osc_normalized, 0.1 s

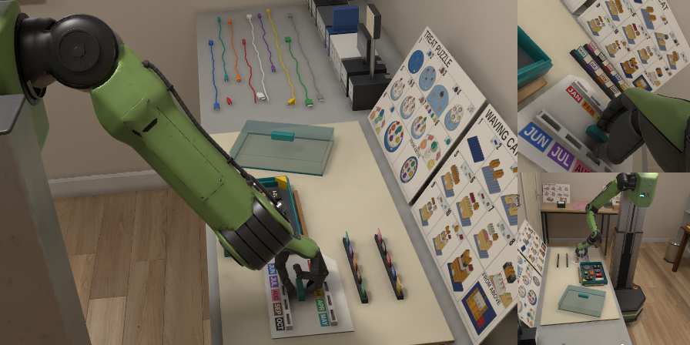R 175 -469 850, -28 0 -96, 1 -100 0, 24, tips 15 28 124, 24 67 125, 6 67 125, -10 40 66. Base. Camera -821 -355 1789, 83 -4 -55, -8 -100 -5

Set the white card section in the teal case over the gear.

[0.000, 0.000, -0.002, 0.008, 0.000, -0.001, 0.47, 0.000, 0.000, 0.000, 0.000, 0.000, 0.000, 0.000, 0.000, 0.000, 0.000, 0.000, 0.000, 0.000, 0.000, 0.000]
